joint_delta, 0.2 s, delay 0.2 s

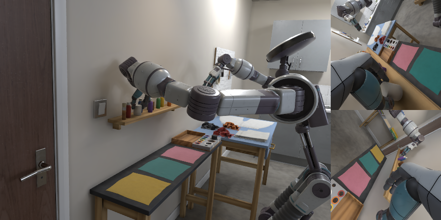R joints 108 76 -63 112 115 -72 -60, 626 -335 1262, 42 0 -91, 1 100 0, 58, tips 21 18 153, 30 97 154, 6 97 154. L joints 108 56 -71 75 121 -84 -96, 797 361 1184, 38 -13 -92, 32 95 0, 40, tips 21 -26 153, 30 -87 155, 6 -87 155. Torso joints 487. Base. Camera 51 1520 1437, 44 -88 -19, -89 -46 6

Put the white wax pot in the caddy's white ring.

R500500500500500500500501t500500500i500501500 L500500500500500500500483t501487497i500508499m500505498 B500500500
